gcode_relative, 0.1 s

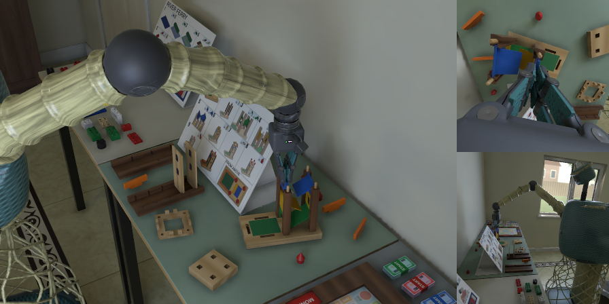R 809 -345 207, 1 0 -100, -97 23 -1, 4. Base. Camera 216 -1400 1140, 31 75 -58, 92 -39 -2

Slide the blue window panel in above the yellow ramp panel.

G91 G1 X0.1 Y0.1 Z-7.7 A0.0 B0.0 C0.0 S0.0
